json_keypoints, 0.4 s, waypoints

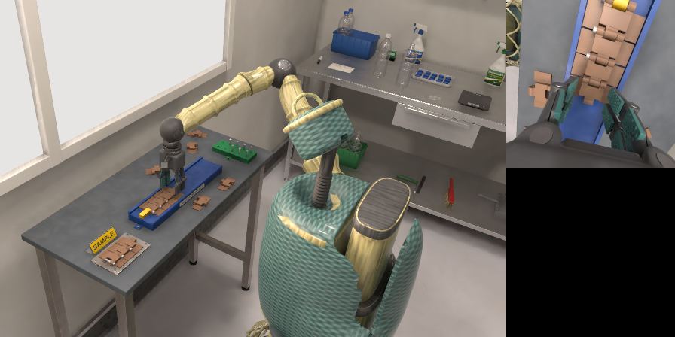R 620 -34 69, 0 0 -100, 100 2 0, 54. Base. Camera -268 1087 1100, 38 -75 -55, -86 -50 9
{"arm": {"points": [619.9, -34.8, 189.3, 583.4, -35.0, 69.2, 657.0, -33.7, 69.4]}, "base": [0.0, 0.0, 0.000]}

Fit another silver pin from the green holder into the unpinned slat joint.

{"arm": {"points": [626.8, -79.8, 214.4, 593.5, -99.4, 96.4, 656.9, -105.1, 96.6]}}
